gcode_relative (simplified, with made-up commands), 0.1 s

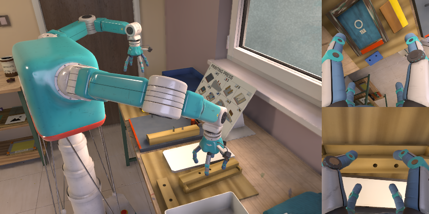R 384 -509 73, 0 1 -100, -59 81 0, 86, tips 0 -50 123, 50 0 123, 0 50 123, -50 0 123. L 471 210 236, 0 0 -100, 0 -100 0, 126, tips 0 73 123, 73 0 123, 0 -73 123, -73 0 123. Base. Camera -134 -1009 703, 46 75 -48, 84 -54 -3

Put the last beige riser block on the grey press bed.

T1 G91 G1 X-0.1 Y-0.5 Z-0.1 A0.1 B0.0 C-0.1 S86.5
